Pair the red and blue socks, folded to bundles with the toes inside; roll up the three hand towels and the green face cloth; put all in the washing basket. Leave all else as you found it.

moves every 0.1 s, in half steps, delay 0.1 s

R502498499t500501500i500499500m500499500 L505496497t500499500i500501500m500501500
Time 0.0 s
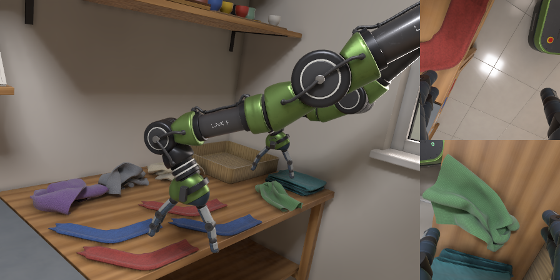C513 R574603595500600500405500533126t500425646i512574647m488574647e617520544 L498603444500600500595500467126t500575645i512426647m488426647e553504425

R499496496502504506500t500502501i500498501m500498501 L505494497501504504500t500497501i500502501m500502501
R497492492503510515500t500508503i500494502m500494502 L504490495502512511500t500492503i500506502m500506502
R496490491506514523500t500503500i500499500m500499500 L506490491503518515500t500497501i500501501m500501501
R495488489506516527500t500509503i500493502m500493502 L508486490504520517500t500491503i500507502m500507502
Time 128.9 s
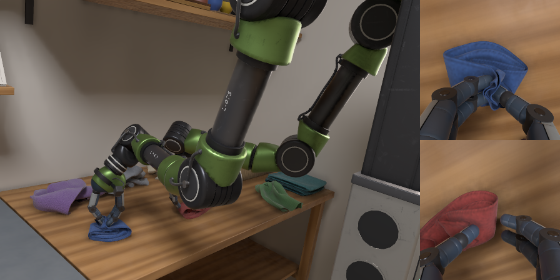C513 R494621535490599509412496453027t500478645i512522647m488521647e567560496 L443621489500600500412500453000t500507646i512495647m488495647e508561426

R500520500494500494500
R500516500496500495500
hold
R503504499498500499500
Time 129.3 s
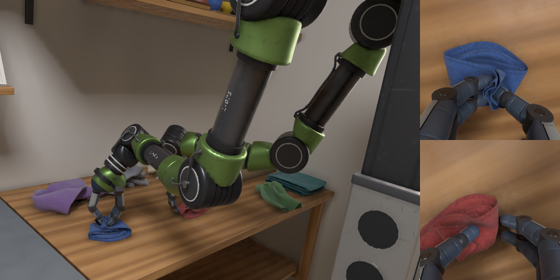C513 R494624535494600506412497453026t500478645i512522647m488521647e563558497 L443621489500600500412500453000t500507646i512495647m488495647e508561426

hold
hold
Rt500499501
hold
R501504498
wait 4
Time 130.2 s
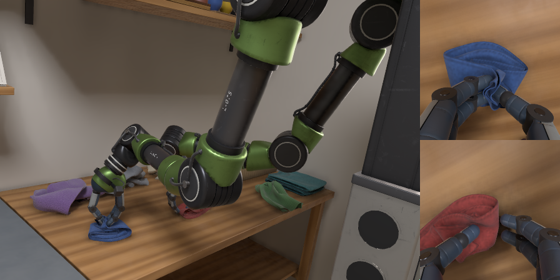C513 R494625535495600505412498453026t500478645i512522647m488521647e562558498 L443621489500600500412500453000t500507646i512495647m488495647e508561426

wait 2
R504502498t500502500i500498500m500498500
R506504499t500505499i500495499m500495499
R507504500t500502499i500498499m500498499
Rt500507498i500494498m500494498
R506502502t500500501i500499500m500499500
R506502502t500508498i500494498m500493498
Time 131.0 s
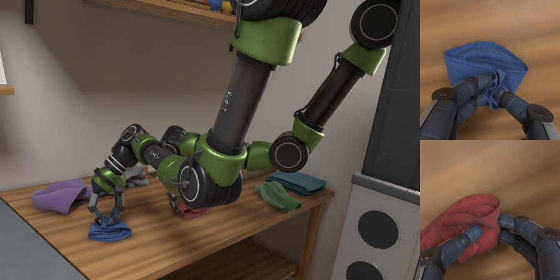C513 R494625535495600505412498453020t500481644i512518646m488518646e563558497 L443621489500600500412500453000t500507646i512495647m488495647e508561426

R506504502t500515494i500488496m500488496
R506504502t500521489i500482493m500483493
R506502502t500517491i500485494m500485494
R506502502t500511495i500488496m500490497
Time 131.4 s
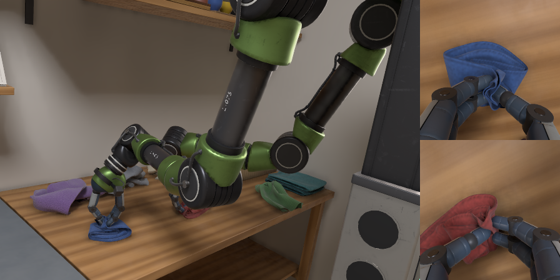C513 R495625535495600505412498453000t500494640i512509643m488507642e564558497 L443621489500600500412500453000t500507646i512495647m488495647e508561426

R507502500t500512495i500488495m500490496
R507502500
R506502502t500513494i500487495m500489496
R506504502m500489495
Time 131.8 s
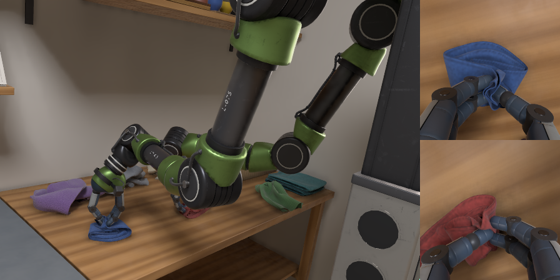C513 R496626536495600505412498453000t500495640i512508643m488506643e564559497 L443621489500600500412500453000t500507646i512495647m488495647e508561426

R506504502t500513493i500486494
R506502502t500513493i500485494m500488495
R506502502
R504504500
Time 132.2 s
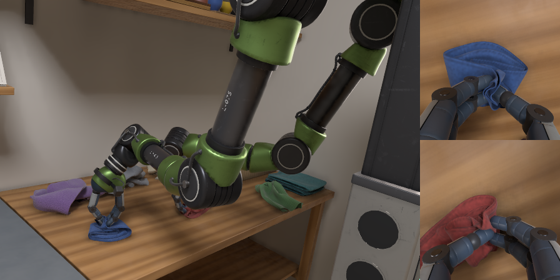C513 R496626536495600505412498453000t500496640i512509644m488505643e565559497 L443621489500600500412500453000t500507646i512495647m488495647e508561426

Rt500514493i500485493m500488494
hold
hold
Ri500484493
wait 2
R502502501
R505490503501492506500
R509476508502484508500
